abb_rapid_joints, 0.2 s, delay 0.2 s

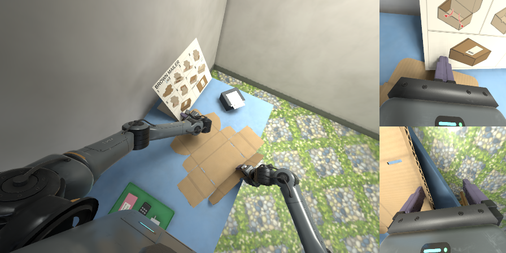R joints 23 37 -49 86 -68 -43 -50, 401 -223 811, 3 8 -100, -36 -93 -8, 94. L joints 38 12 -74 51 1 -94 -51, 541 266 838, 20 80 -56, 97 -23 1, 0. Torso joints 566. Base. Camera 210 28 1673, 32 18 -93, 49 -87 0
T_ROB_R: MoveAbsJ [23.0,37.0,-48.9,86.0,-67.7,-42.8,-50.0], vmax, fine, tool0;
T_ROB_R: g_MoveTo 94.0;
T_ROB_L: MoveAbsJ [38.0,12.2,-74.0,50.6,0.7,-94.1,-50.5], vmax, fine, tool0;
T_ROB_L: g_MoveTo 0.0;
Set_torso [565.6];
Set_base [0.0,0.0,0.0];

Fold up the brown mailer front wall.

T_ROB_R: MoveAbsJ [23.4,36.6,-50.2,83.5,-70.2,-46.1,-48.2], vmax, fine, tool0;
T_ROB_L: MoveAbsJ [37.3,14.0,-73.4,50.2,0.7,-92.7,-50.6], vmax, fine, tool0;
T_ROB_L: g_MoveTo 0.2;
Set_torso [564.3];
